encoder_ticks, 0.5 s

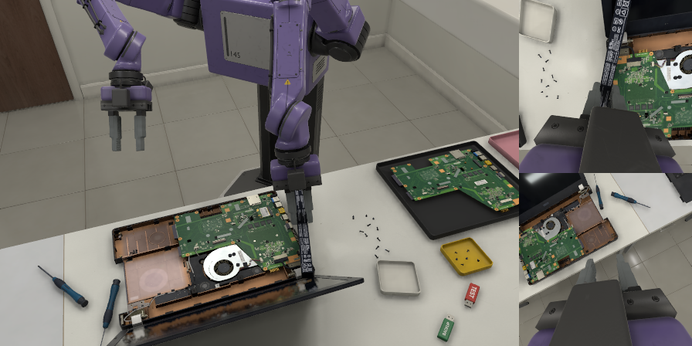R joints 124 28 65 94 80 59 -155, 614 -40 170, 54 27 -80, 45 -89 0, 40. L joints 147 -14 -16 104 20 -37 26, 551 337 70, 24 27 -93, 48 -87 -12, 21. Torso joints 581. Camera 1141 577 746, -65 -37 -66, -47 88 -3
3454,2372,2785,3122,2954,2721,281,40,3723,1887,1870,3226,2278,1630,2340,21,581

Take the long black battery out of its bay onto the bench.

3459,2379,2784,3130,2956,2725,278,40,3700,1890,1853,3261,2222,1634,2547,0,581
